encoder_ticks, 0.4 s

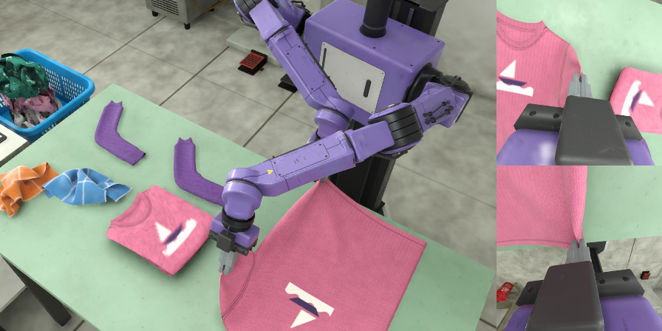R joints 134 -4 64 102 -30 -69 90, 352 100 897, 4 1 -100, 23 -97 -1, 3. L joints 114 3 44 51 -41 -70 71, 715 107 908, 38 8 -92, 23 -97 1, 3. Torso joints 652. Base. Camera 1040 483 1835, -47 -45 -76, -68 73 0
3567,1998,2772,3206,1710,1262,3072,3,3339,2084,2544,2627,1586,1249,2855,3,652,0,0,2048

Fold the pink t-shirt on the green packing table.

3584,2040,2821,3185,1736,1170,2991,1,3426,2159,2529,2679,1586,1210,2925,1,652,0,0,2048
